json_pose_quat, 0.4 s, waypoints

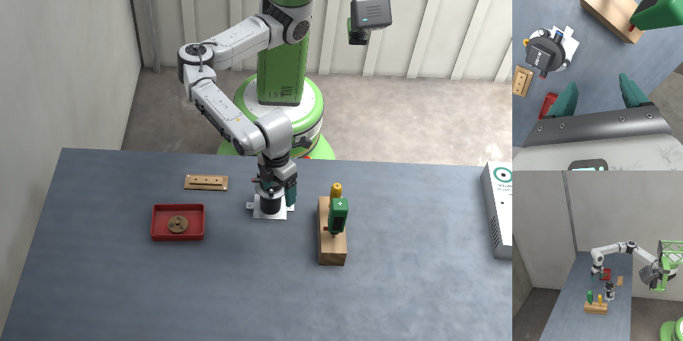R 875 -12 1083, 9 11 -99, 72 68 14, 76. Base. Camera 1807 -57 2344, -62 -1 -78, -4 100 2
{"arm": {"position": [0.875, -0.012, 1.083], "rotation": [0.021, 0.392, 0.917, 0.067], "gripper": 0.076}, "base": [0.000, 0.000, 0.000]}

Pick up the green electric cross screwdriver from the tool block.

{"arm": {"position": [0.905, 0.009, 1.110], "rotation": [0.042, 0.589, 0.804, 0.074]}}
